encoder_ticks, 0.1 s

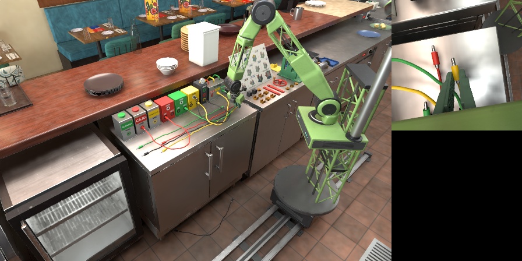R joints 9 38 132 -40 30 160, 581 -158 885, -26 -29 -92, -76 65 1, 12. Torso joints 656. Base. Camera 759 1443 1913, 6 -79 -61, -100 -7 -1
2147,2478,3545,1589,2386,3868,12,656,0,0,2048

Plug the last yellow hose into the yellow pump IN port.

2139,2430,3552,1626,2421,3800,0,656,0,0,2048
